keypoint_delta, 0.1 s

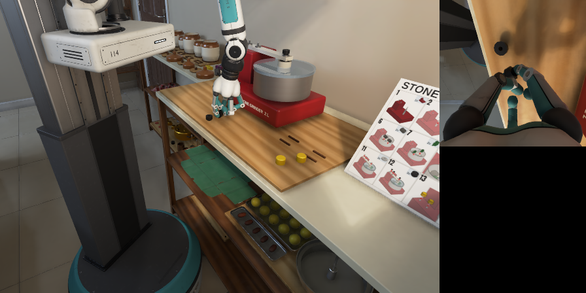R 4 447 974, -21 97 13, 83 24 -50, 31, tips 0 18 122, 13 -2 151, 16 22 109, -16 21 108, -14 -3 150. Base. Camera 1347, 0 53 85, 100 0 0

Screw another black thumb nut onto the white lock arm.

R514501484492499490505501497t500500500i491501496m500500500r500499500l509501496 B500500500
